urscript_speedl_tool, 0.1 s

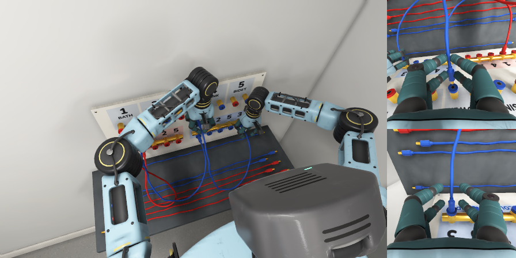R 240 821 568, -1 100 2, -95 0 -30, 27, tips 19 -22 131, 19 21 131, -19 22 131, -19 -22 131. L 26 657 478, -1 100 3, -98 -1 -18, 3, tips 19 4 131, 19 -15 130, -19 -13 130, -19 11 130. Base. Camera 970, 1 82 58, 100 -1 0

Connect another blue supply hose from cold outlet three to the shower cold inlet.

speedl(in_tool([0.153, -0.003, -0.051, 0.00, 0.04, 0.00]), a=5) # right
rq_move(191) # right
set_thumb([0.000, 0.000, 0.000]) # right
set_index([0.000, 0.000, 0.000]) # right
set_middle([0.000, 0.000, 0.000]) # right
set_ring([0.000, 0.000, 0.000]) # right
speedl(in_tool([0.000, 0.000, 0.000, 0.00, 0.00, 0.00]), a=5) # left
rq_move(255) # left
set_thumb([0.000, 0.000, 0.000]) # left
set_index([0.000, 0.000, 0.000]) # left
set_middle([0.000, 0.000, 0.000]) # left
set_ring([0.000, 0.000, 0.000]) # left
set_base([0.000, 0.000, 0.00])
